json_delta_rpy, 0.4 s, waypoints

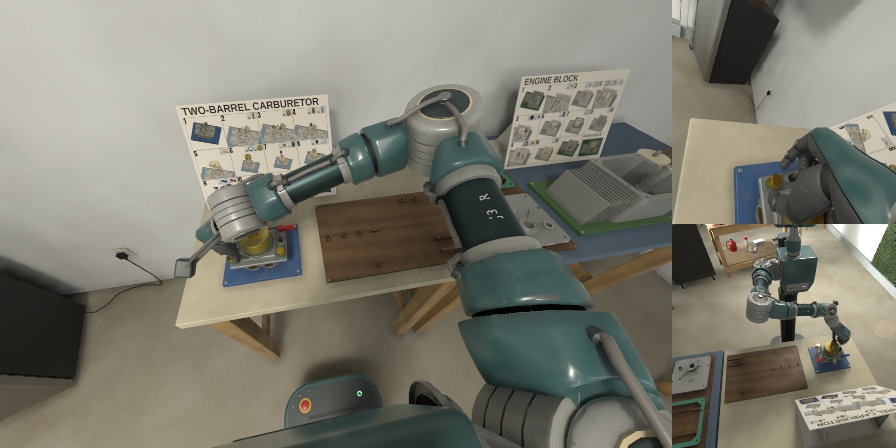R 431 187 86, 1 0 -100, 61 79 1, 17, tips 15 24 124, 16 70 125, 6 43 74, -10 40 66, -21 39 59. Base. Head -10 52. Camera 128 -14 542, 60 -11 -79, -17 -98 0

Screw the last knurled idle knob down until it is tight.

{"arm": {"position": {"x": -16.7, "y": 11.8, "z": 65.4}, "rotation": {"roll": -0.1, "pitch": 0.0, "yaw": 0.0}, "thumb": {"thumb_x": -0.1, "thumb_y": 0.0, "thumb_z": -0.3}, "index": {"index_x": 0.6, "index_y": 0.3, "index_z": 0.2}, "middle": {"middle_x": -0.1, "middle_y": 0.2, "middle_z": 0.3}, "ring": {"ring_x": 0.0, "ring_y": 0.8, "ring_z": 0.5}, "little": {"little_x": 0.7, "little_y": 0.3, "little_z": -0.8}}, "head": {"pan": 0.5, "tilt": -0.1}}
